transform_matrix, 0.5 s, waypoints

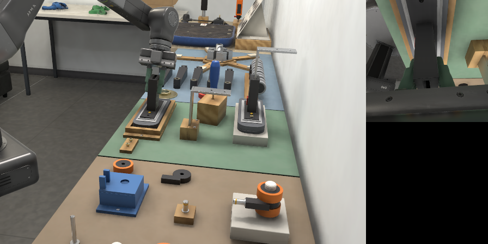R 587 -79 870, -39 -21 -90, 58 -81 -6, 28. Base. Camera -200 -957 1267, 67 63 -40, 70 -72 3
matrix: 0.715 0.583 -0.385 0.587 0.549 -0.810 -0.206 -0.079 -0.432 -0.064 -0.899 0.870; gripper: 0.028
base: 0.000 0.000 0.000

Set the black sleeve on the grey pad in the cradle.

matrix: 0.729 0.584 -0.356 0.586 0.528 -0.811 -0.250 -0.076 -0.435 -0.006 -0.900 0.869; gripper: 0.000
